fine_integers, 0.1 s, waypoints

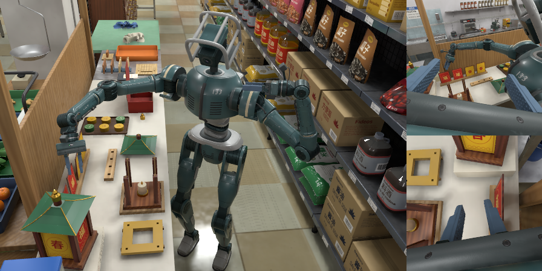R 670 -310 218, 40 41 -82, 72 -69 0, 33. L 236 233 548, 24 -97 -7, -93 -20 -32, 110. Base. Camera 1482 619 1154, -76 -35 -55, -43 90 4
66970,-30961,21785,-25673,-10935,-8147,3349,23553,23328,54765,12950,-14105,15646,11000,0,0,0

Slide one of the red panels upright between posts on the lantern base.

69610,-34128,18785,-26393,-8358,-9648,3349,23572,23329,54709,12948,-14104,15645,11000,24,-45,-2
